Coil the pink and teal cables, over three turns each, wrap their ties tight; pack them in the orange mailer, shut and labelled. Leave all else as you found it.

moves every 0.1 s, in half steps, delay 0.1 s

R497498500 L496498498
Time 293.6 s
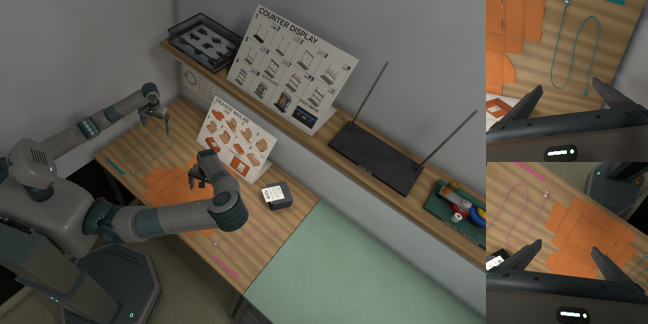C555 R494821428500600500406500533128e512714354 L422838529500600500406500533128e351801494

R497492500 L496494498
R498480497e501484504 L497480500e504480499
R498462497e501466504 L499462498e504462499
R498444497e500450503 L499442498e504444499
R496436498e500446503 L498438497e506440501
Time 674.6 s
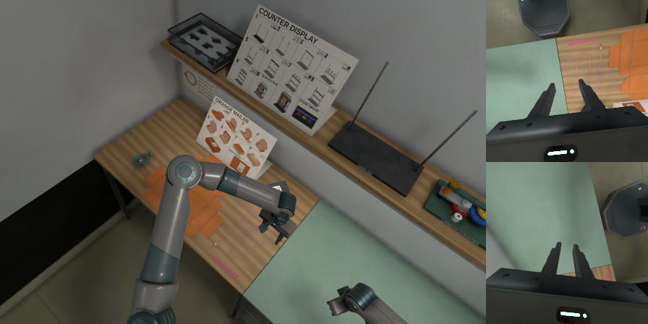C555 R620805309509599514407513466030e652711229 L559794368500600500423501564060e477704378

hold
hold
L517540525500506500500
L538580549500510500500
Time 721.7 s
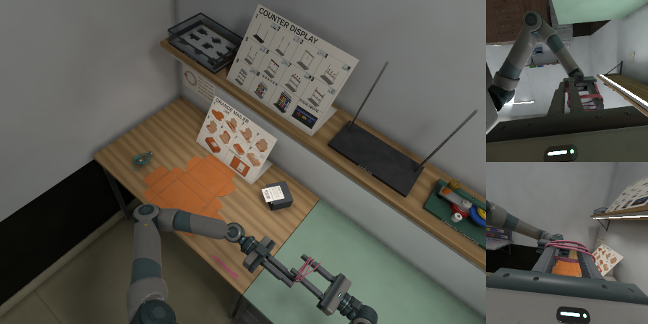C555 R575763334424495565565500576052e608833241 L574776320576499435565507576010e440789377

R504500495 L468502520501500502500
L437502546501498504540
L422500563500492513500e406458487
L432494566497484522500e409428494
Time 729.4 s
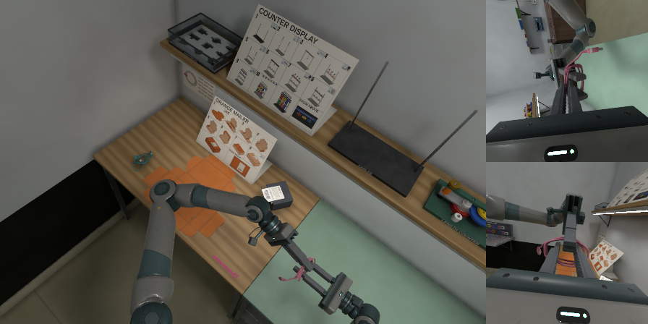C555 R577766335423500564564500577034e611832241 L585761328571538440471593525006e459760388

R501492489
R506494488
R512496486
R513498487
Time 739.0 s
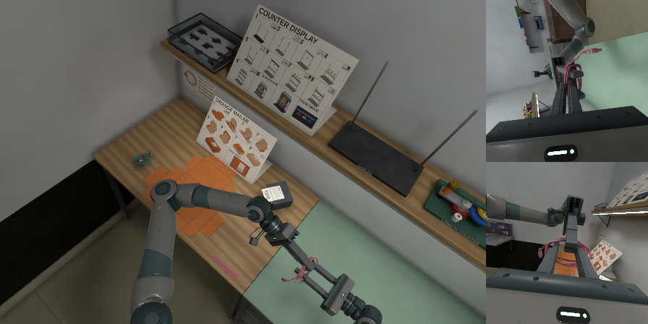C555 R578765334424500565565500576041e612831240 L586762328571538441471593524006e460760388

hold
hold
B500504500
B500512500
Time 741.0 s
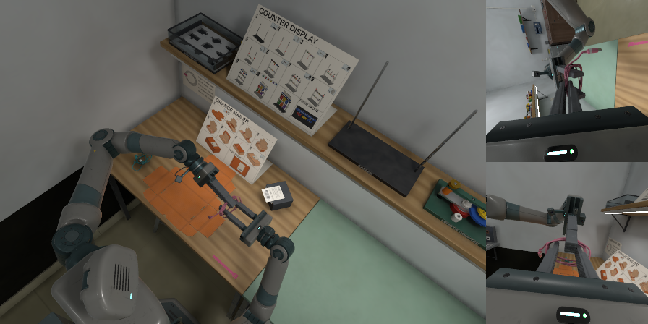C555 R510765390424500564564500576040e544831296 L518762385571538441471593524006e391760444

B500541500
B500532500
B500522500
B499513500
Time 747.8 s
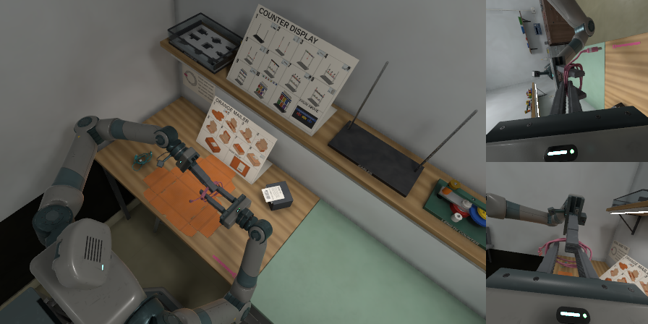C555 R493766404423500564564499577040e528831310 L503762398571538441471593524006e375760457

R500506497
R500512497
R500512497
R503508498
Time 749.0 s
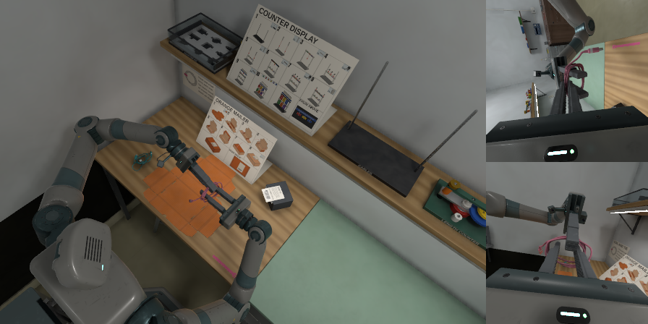C555 R493768404423500564564498577036e528832309 L503762398571538441470592524006e375760457

hold
R506506501498500501495
R506508501
R506508501
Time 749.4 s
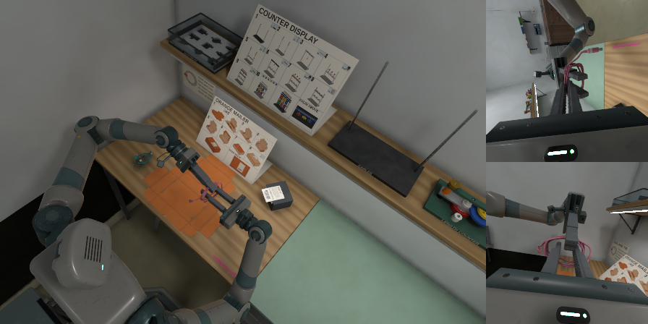C555 R493768405423500564564498577030e528832309 L503762398571538441470592524006e375760457

hold
hold
hold
R503504498497502502503
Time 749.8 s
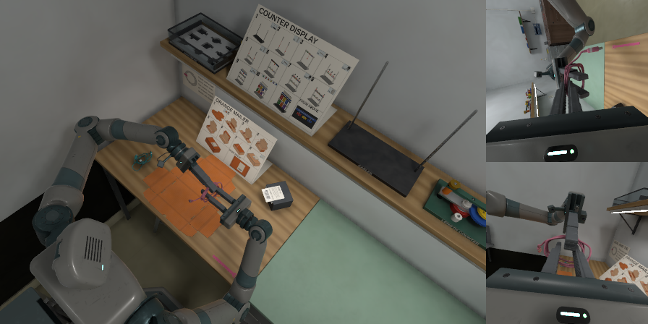C555 R494768405423500563563498577030e528832309 L503763398571538441470592524006e375760457

hold
R504506499502502499496
R507508499511504491500
R507510499521504484496
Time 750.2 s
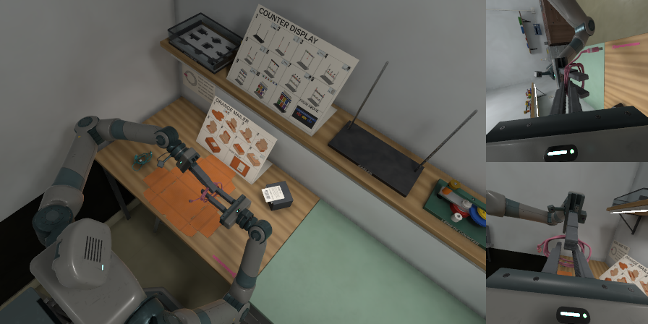C555 R494768405423500564564497577028e527832309 L503763398571538441470592524006e375760457

R507512499527504479500
R504512499528502478497
R504512499529500475500e488506501
R502510499524500479500
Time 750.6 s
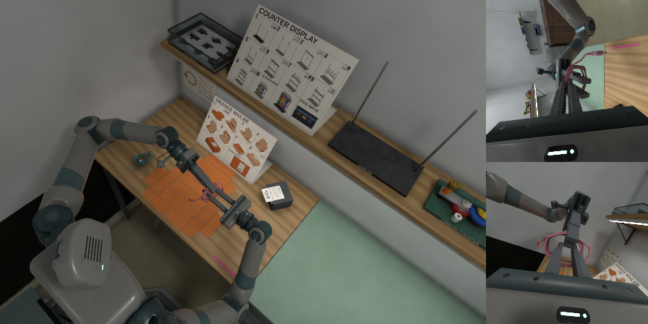C555 R494769406424499565563478574022e526833309 L502763398571538440470592524006e376760457

hold
hold
R502502496502500499500
hold
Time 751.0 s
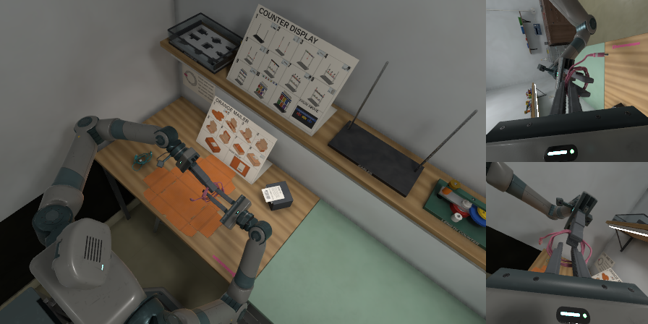C555 R494770406424500565561466572022e525833309 L502762398571538441471592524006e375760457

hold
hold
R500504497511502491500
R502506499522502480493
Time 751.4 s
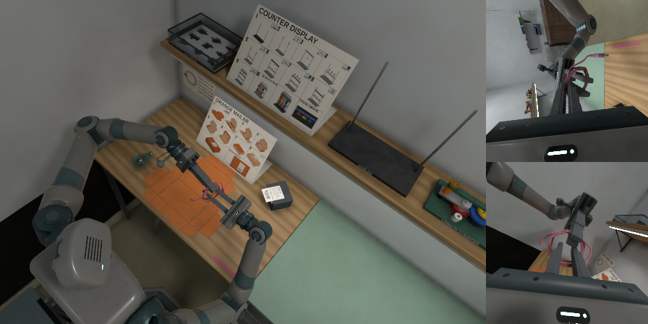C555 R495770406424499565561466572022e525833309 L502762398571538441471592524006e375760457

R502508499532500473500
R502506499535500470490
R500502497530500474500
R499500498527500479504
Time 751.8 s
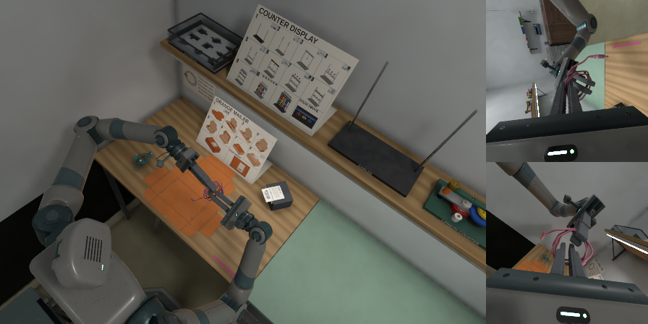C555 R495771406424500565554445563009e525834309 L502762398571538441471593524006e375760457

R498500497522500483500
R499500498521500484500
R500500497
R500500497507500492500
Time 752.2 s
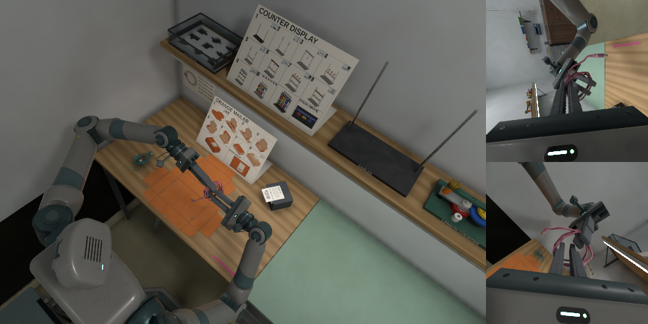C555 R495771406424499565548431555013e524834309 L502762398571538441471593524006e375760457

hold
hold
R499500496500500500500
R499500496500500500487
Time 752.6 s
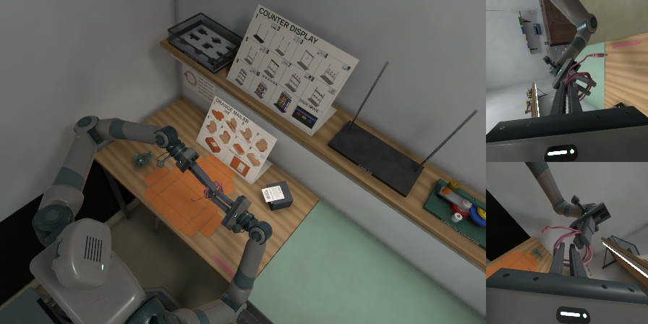C555 R495771406424500565546429554013e524834309 L502762398571538441471593524006e375760457

R500498497503500498500
R500494497506500495500
R499492498509500493500
R498492497511500491500e496500511
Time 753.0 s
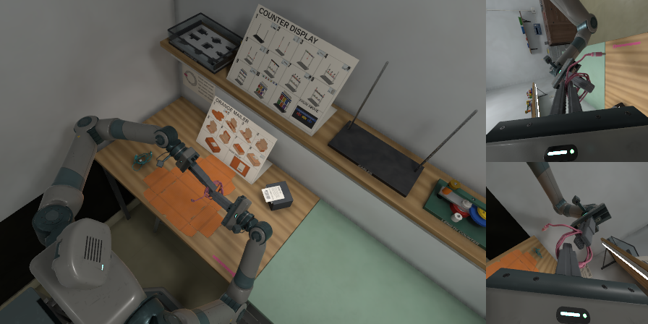C555 R495771406424500565545428552000e524834309 L502762398571538441471593524006e375760457

R498494497511500491500
R499496496511500491500
R500496497
hold
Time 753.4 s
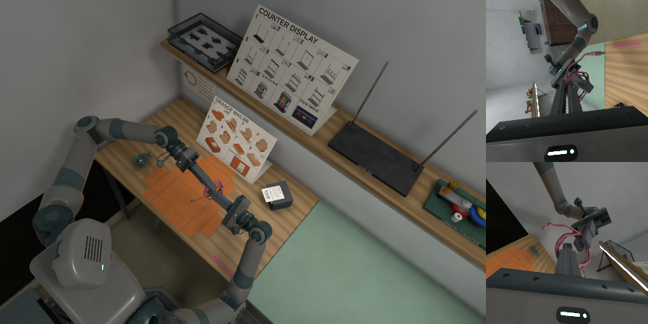C555 R495771406424500565541422548000e524834310 L502762398571538441471593524006e375760457

hold
hold
R501498494
R504498492
R509498488
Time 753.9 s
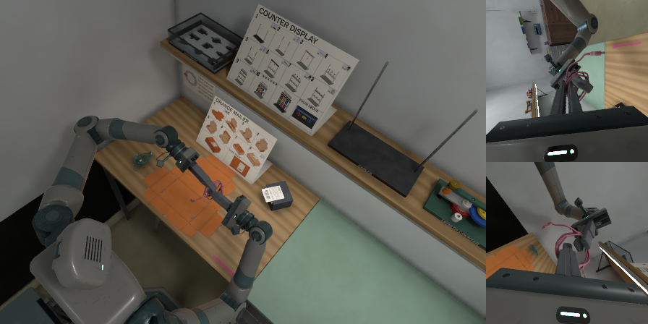C555 R495770406424500565540422547000e524834310 L502762398571538441471593524006e375760457

R511500489
R511500489
R510500490
R509498488
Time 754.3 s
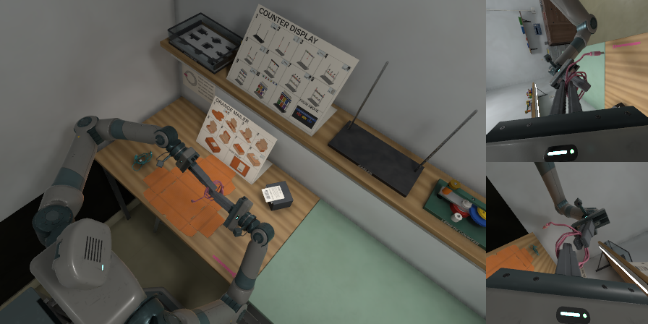C555 R497770404424500565541422547000e525834309 L502762398571538441471593524006e375760457

R510498487
R510498487
R511498489
R511498489
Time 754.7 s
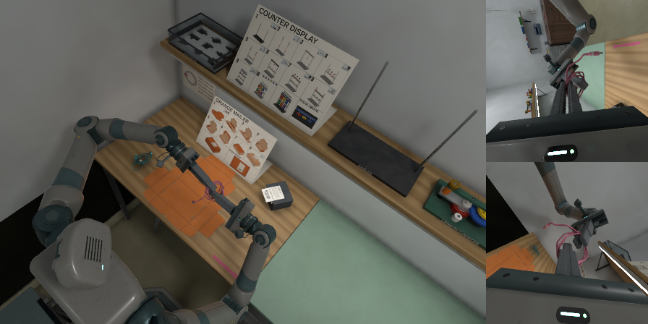C555 R498770402424500565540422547000e526834307 L502762398571538441471593524006e375760457

R510500490
R507500492
hold
hold
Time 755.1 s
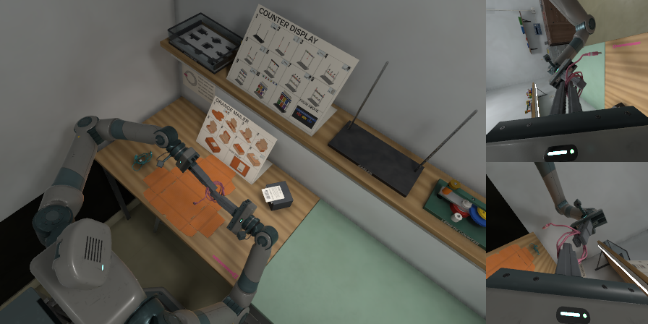C555 R500770401424500565541422547000e527834306 L502762398571538441471593524006e375760457

hold
hold
hold
R500496497509500493500
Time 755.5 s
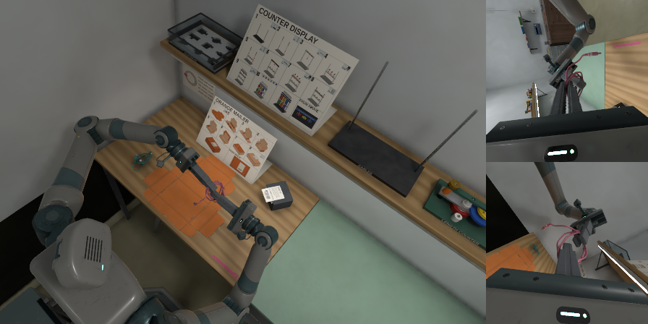C555 R500770401424500565541422547000e527834306 L502762398571538441471593524006e375760457

R500494497519500485500
R502494496527500476500
R501494494532500473500
R502494493535500470500e495500509
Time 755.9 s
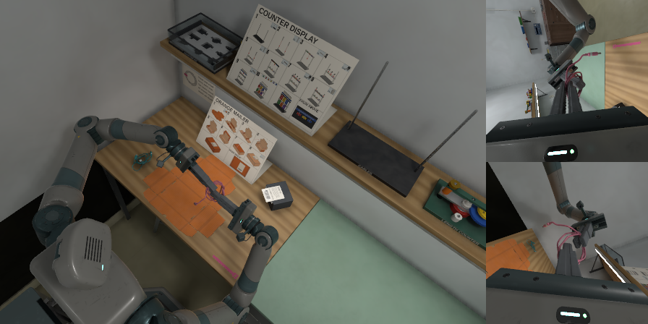C555 R500770401424500565533414538000e527833307 L502762398571538441471593524006e375760457

R501494492537500469500
R503494490537500469500
R503496490533500471500
R502496493524500482500
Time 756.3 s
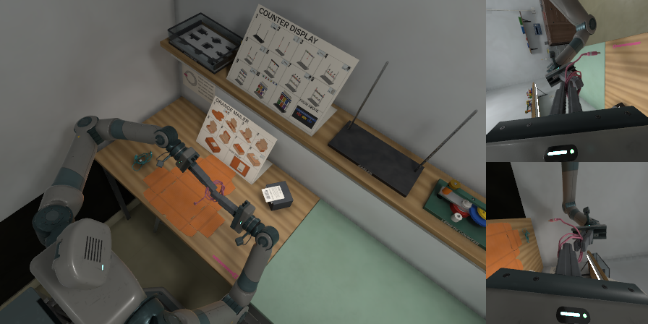C555 R501769400424500565516403518000e526834308 L502762398571538441471593524006e375760457

R502498496513500490500
R500498497
hold
hold
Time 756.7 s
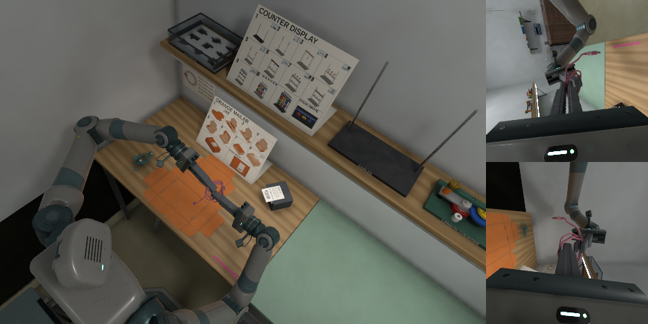C555 R501769400424500565509401511000e526834308 L502762398571538441471593524006e375760457

R507498489506500495500
R515496481513500490500
R528496471517500486500
R539496462517500486500
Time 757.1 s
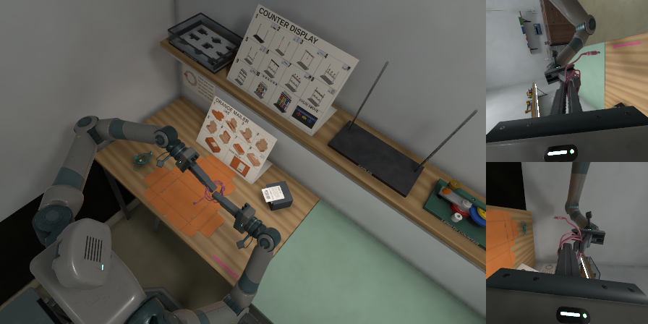C555 R502769398424500565506400507000e527834307 L502762398571538441471593524006e375760457

R554496453e523494472
R566498441e530492464
R577498433502500499500e537488456
R578498431e537486453
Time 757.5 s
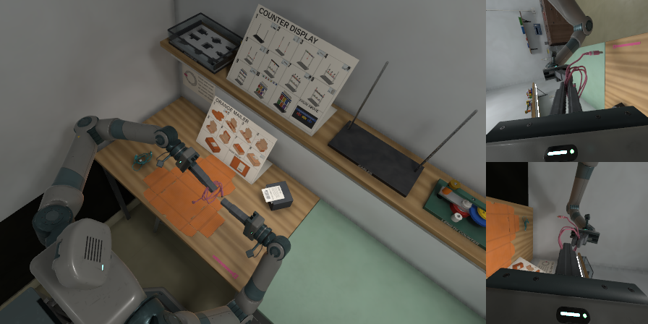C555 R512769390424500565501400500000e530833302 L502762398571538441471593524006e375760457

R557498450
R529498472
hold
hold
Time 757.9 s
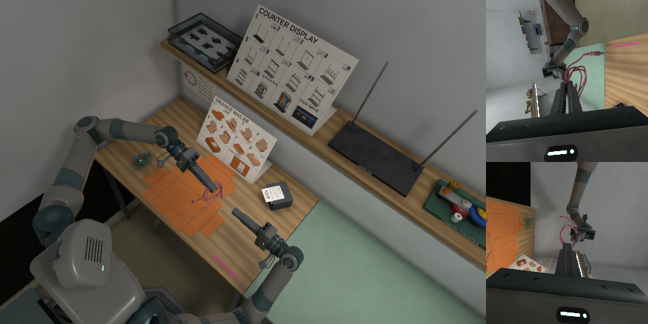C555 R521769382424499565501400500000e535831295 L503762398571538441471593524006e375760457

hold
hold
hold
B500497500
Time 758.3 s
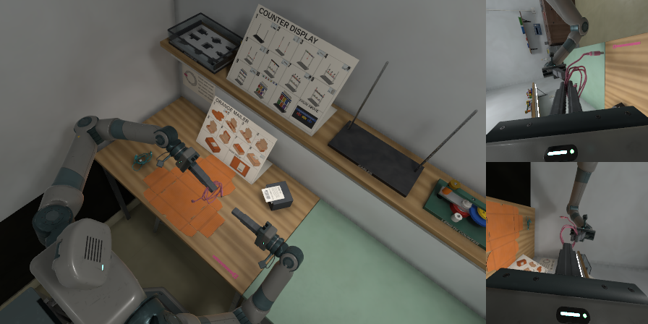C555 R521769382424500565501400500000e535831295 L502762398571538441471593524006e375760457

B498490500
B496479500
B494467500
B493456500
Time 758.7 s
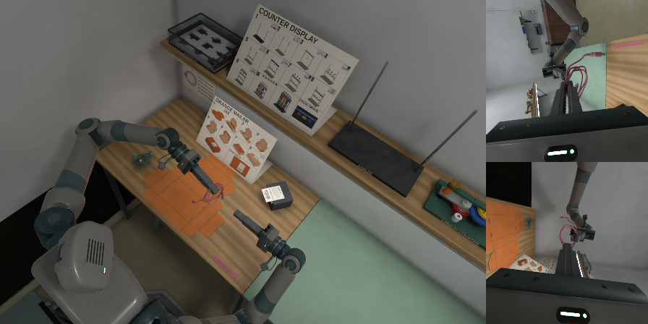C555 R524769379424500565501400501000e538831292 L505762395571537441471593524006e378760454

B491447500
B490440499
B489436499
B489434500
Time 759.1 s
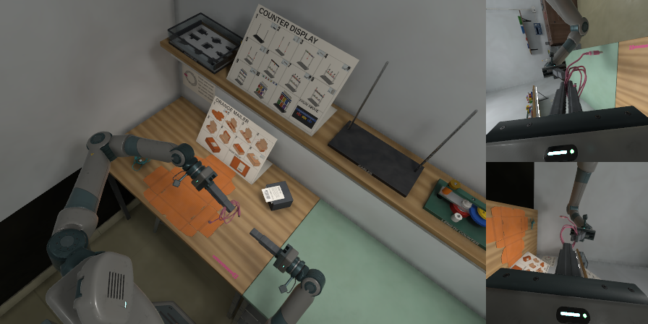C555 R540769360424500565501400500000e552831275 L521762376571538441471593524006e392760438

L499498498 B488433500
B488434500
B489438499
B491443499
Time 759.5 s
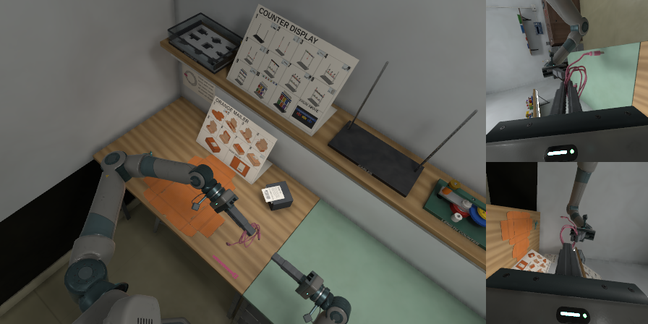C555 R558769338424499565501400500000e570831253 L540762354571538441471593524006e410760416

B492451499
B493460500
B495470500
B497481500
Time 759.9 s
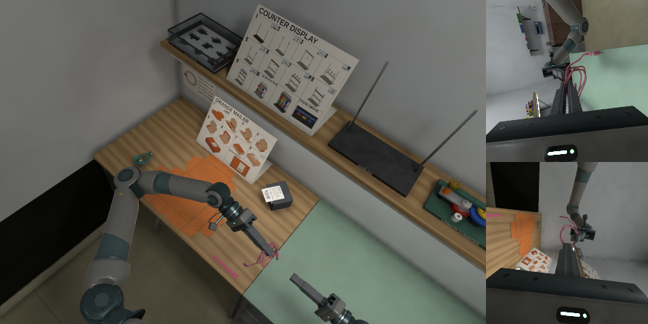C555 R572769323424499565501400500000e584831237 L554762339571538441471592524006e425760400

hold
hold
hold
hold
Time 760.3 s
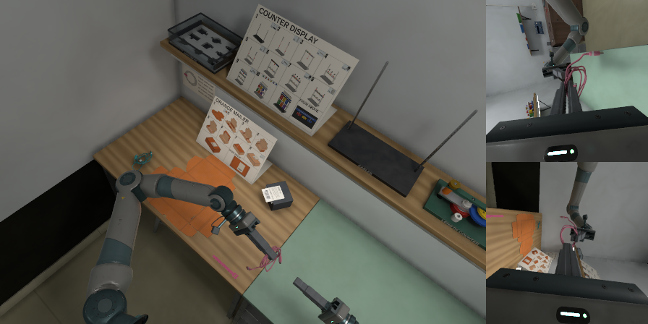C555 R573769321424500565501400500000e587831233 L555762337571538441471593524006e428760396

hold
hold
hold
hold
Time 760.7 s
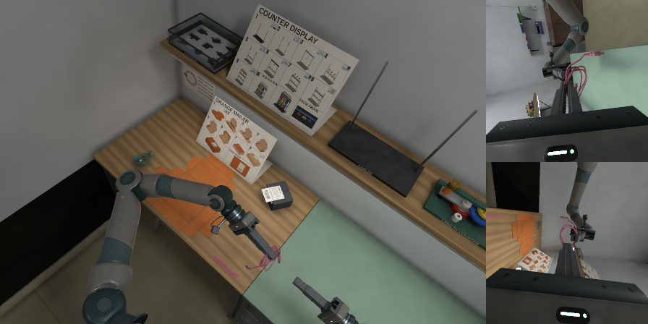C555 R574769321424499565501400500000e587831233 L555762337571538441471593524006e428760396

hold
hold
hold
R473534488498506497540 L493542501514500517500
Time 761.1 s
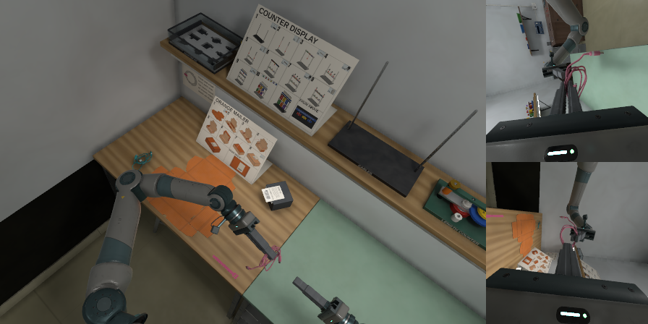C555 R573769321424500565501400500000e587831233 L555762337571538441471593524006e428760396

R447570481494510495540 L484584505530500535500
R426600474491514492537 L477618510540500548500
R422604472491514492500e413564428 L474624512545500551500
R419606471490514490500e407560426 L474626515545500554500
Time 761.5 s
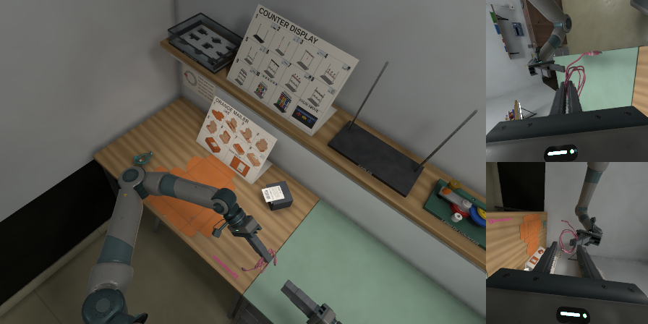C555 R565780318428504570498400504050e580837226 L553776338562559448455581538006e430755397

R421606473489516493500e401554425 L474622518546500556500
R421608473488516491500e397546420 L474622518545500554500
R422608472488514491500e393540421 L472618519546500553500
R422606472490514490500e389532422 L471616518546500553500
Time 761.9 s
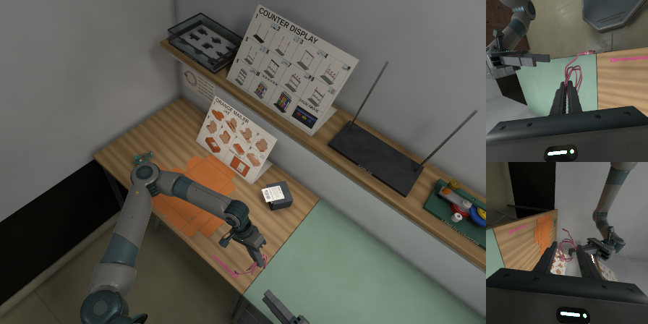C555 R551799314436512576494401511050e563848212 L548798341538586467434551556005e443747396

R422606472491514492500e381526423 L469614519546500553500
R422606472491514492500e376518419 L469614519546500553500
R422606472489514493500e371510423 L469612519546500553500
R422606472488516491500 L469608519545500551500
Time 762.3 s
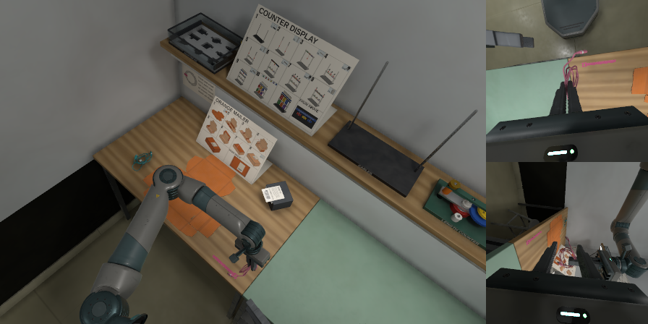C555 R538818310443519580490402517050e542853198 L543818344509599492424512564005e461743392

R422606472488516491500 L469606519545500551500e633514442
R422606472490516490500e364480426 L469604519545500551500
R421606473490514490500e365470430 L471602518545500551500
R422606472488514491500e366458435 L471600518543500552500
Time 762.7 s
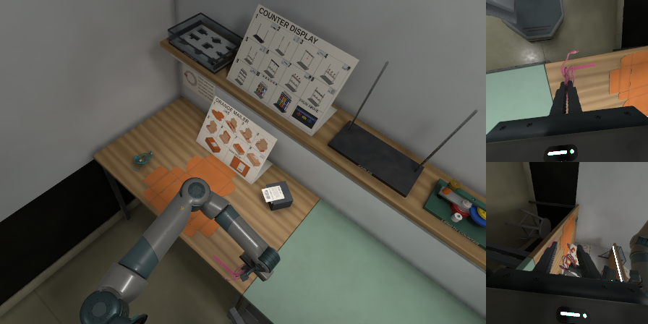C555 R525837305452527584488404524050e518852185 L538837348478596518427472562005e484745383

R426600474488514491500 L472594517541500549500
R447570481 L480564510530502535500
R471534489
R492510496499502498500 L496508501
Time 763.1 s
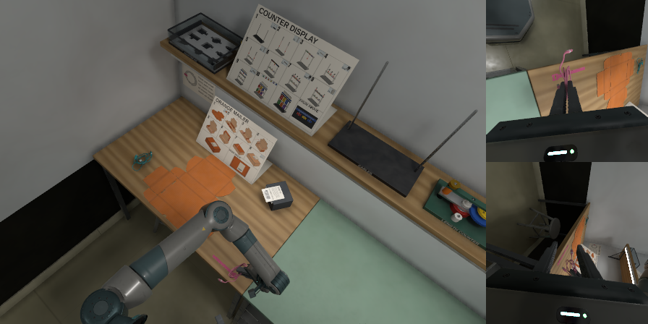C555 R514852302460534585486406530050e496845174 L534852351455581538439441553005e503756369

hold
L497500500
hold
hold
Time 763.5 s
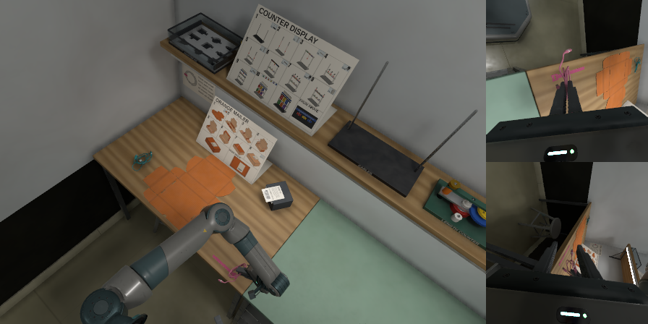C555 R513853301460534585485406531050e495844173 L534852351455580539439440552005e504757367

R498498501
hold
hold
hold
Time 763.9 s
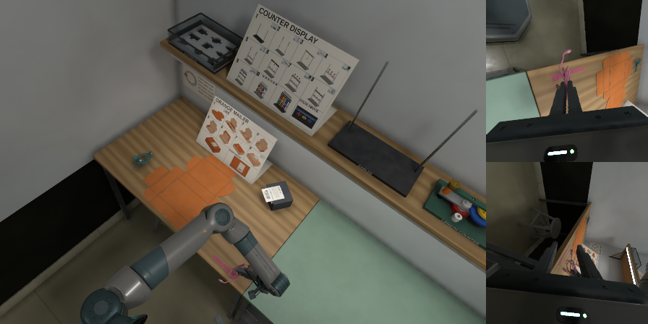C555 R513853302460534585485406531050e495844174 L534852351455580539439440553005e504757367

R502502509500500500520 L476496518
R507506515 L454496536
R509510521 L441502548
R508510524 L443510544
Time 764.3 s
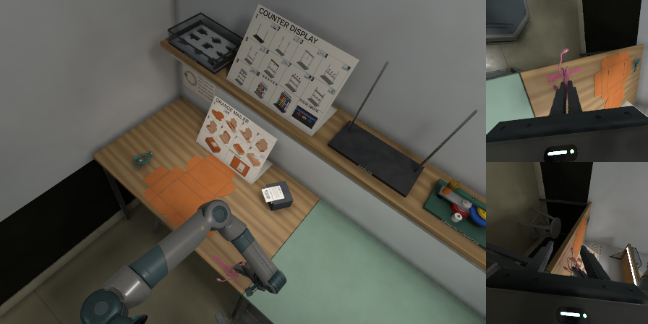C555 R514854303460534585486406531070e495845175 L530852354455580539439440553005e502756370

R508510524 L462520530
R510512523 L480526513
R512512521 L499528498500500500500
R512512521 L510524490499500498500
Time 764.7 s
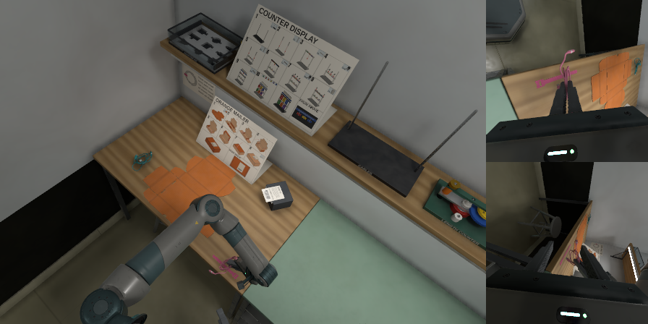C555 R516856308460534585485406531070e498847179 L524856359455580539439440553005e495757375

R512510521 L515522483495500494500
R510510523e508512529 L518518481491500489500
R510510523e508510529 L521518481486500483500
R510510523e508510529 L521520481482500476500
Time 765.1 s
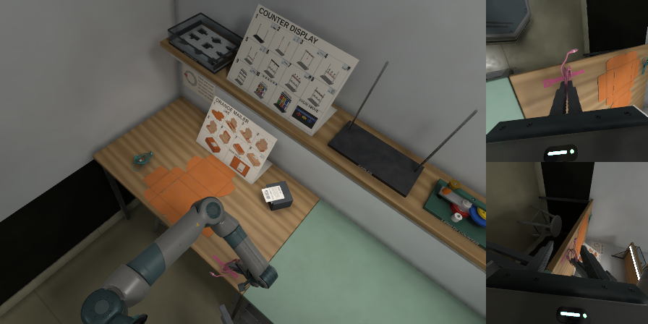C555 R518858311460534585486406531070e500849183 L527860357458583536437445554005e496760374

R510510523 L522522480477500470500
R509512521 L520522480474500470500e444504536
R505508514 L513514485480500478500e455504527
hold
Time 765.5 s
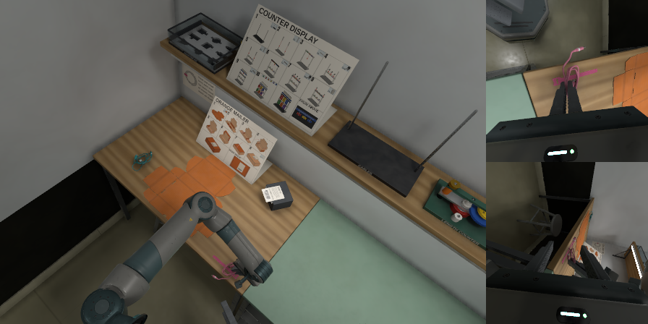C555 R520860315460534585486406531070e501850187 L531864354472593524430463561005e489761379

L502500496496500495500
hold
hold
hold
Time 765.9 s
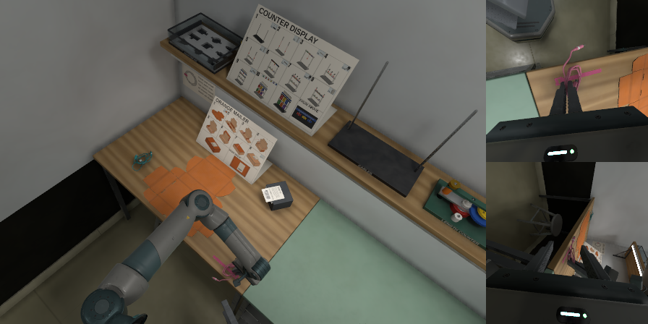C555 R521860316460534585486406531070e502850188 L531864353475594521429467562005e486762381

hold
hold
hold
L500498500
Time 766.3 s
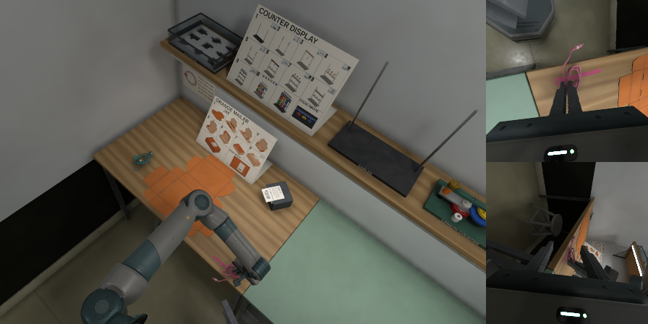C555 R520860316460534585486406531070e502850188 L531864353475594522428467562005e486762381

hold
hold
hold
L505508494490498487500
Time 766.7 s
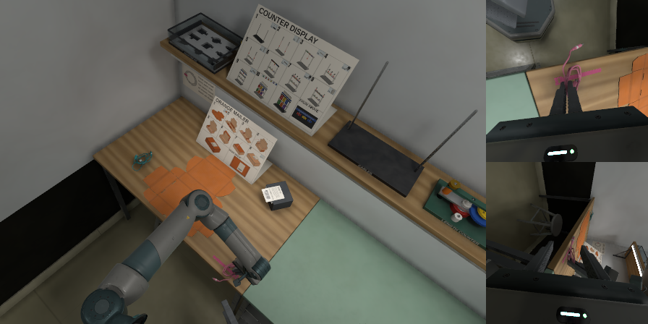C555 R520860316460534585486406531070e502850188 L532864354475594522429467562005e486762381

L512516486480498475500
L515520483473498468500
L515516486471500467500
L511514489475500471500
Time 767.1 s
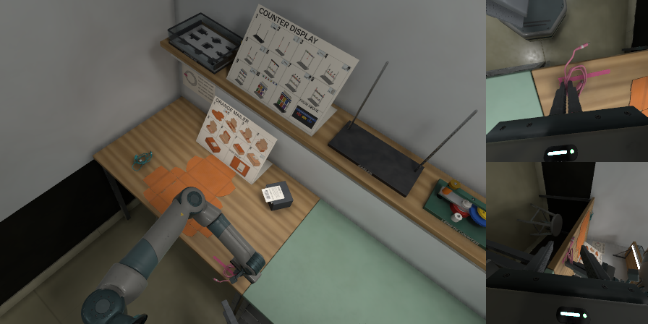C555 R521860316460534585486406531070e502850188 L534867352487599511425483564005e479764384

L508510491482500476500
L505510494489500486500
L502508496
L500506497
